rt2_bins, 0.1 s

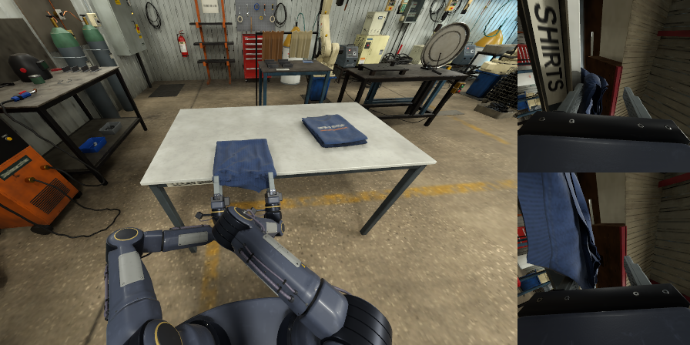R 601 -112 819, 80 1 61, -61 -1 80, 67. L 599 115 821, 80 1 60, -60 0 80, 68. Base. Camera 56 -7 1358, 73 -8 -68, -10 -99 0

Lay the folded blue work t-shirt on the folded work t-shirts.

0 129 128 129 128 137 128 108 130 128 129 128 137 128 108 128 128 128
